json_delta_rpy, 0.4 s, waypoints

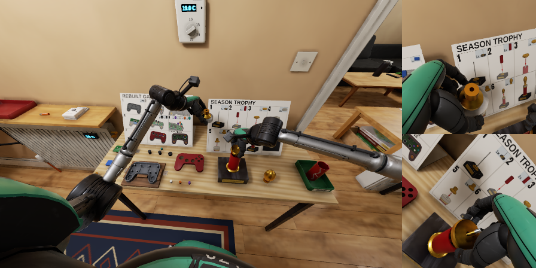R 481 -43 186, -1 1 -100, 94 35 0, 47, tips 14 15 124, 24 76 125, 6 77 125, -10 43 56, -22 41 51. L 548 105 281, 7 -58 -81, -99 -13 0, 34, tips 15 -13 124, 15 -79 125, 6 -45 63, -10 -43 56, -22 -42 51. Base. Camera 99 19 626, 70 17 -70, 23 -97 -1

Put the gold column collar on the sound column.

{"right": {"position": {"x": 0.0, "y": 0.6, "z": -10.6}, "rotation": {"roll": 0.3, "pitch": -0.2, "yaw": 0.2}, "grip": 0.33, "thumb": {"thumb_x": 1.8, "thumb_y": 15.9, "thumb_z": -2.8}, "index": {"index_x": -0.9, "index_y": -8.4, "index_z": -1.3}, "middle": {"middle_x": 0.0, "middle_y": -6.3, "middle_z": -1.6}, "ring": {"ring_x": -0.3, "ring_y": -0.5, "ring_z": -0.3}, "little": {"little_x": 0.4, "little_y": 0.0, "little_z": -0.1}}, "left": {"position": {"x": -0.3, "y": 0.4, "z": 0.5}, "rotation": {"roll": 0.0, "pitch": 0.0, "yaw": -0.2}, "grip": 0.20, "thumb": {"thumb_x": 1.3, "thumb_y": -15.1, "thumb_z": -2.0}, "index": {"index_x": 1.6, "index_y": 15.3, "index_z": -2.1}, "middle": {"middle_x": 0.0, "middle_y": 0.0, "middle_z": -0.1}, "ring": {"ring_x": -0.3, "ring_y": 0.5, "ring_z": -0.2}, "little": {"little_x": 0.6, "little_y": 0.4, "little_z": -0.1}}, "base": {"forward": 0.5, "left": 0.1, "turn_left": 0.0}}
